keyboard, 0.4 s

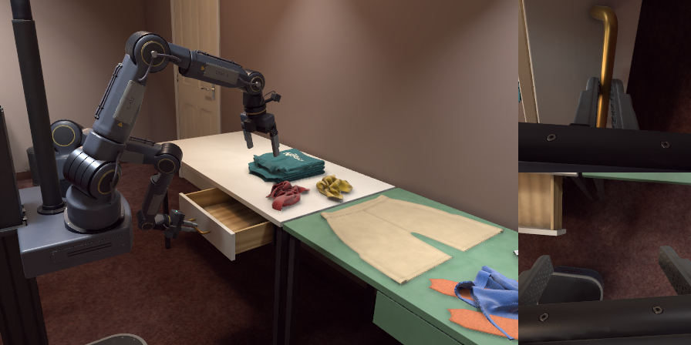R 19 358 1242, 19 97 18, 70 0 -72, 110. L -266 804 1545, 76 40 51, -33 92 -23, 12. Base. Camera 1491, 1 33 94, 100 -2 0

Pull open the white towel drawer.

L> a13 s9 x12
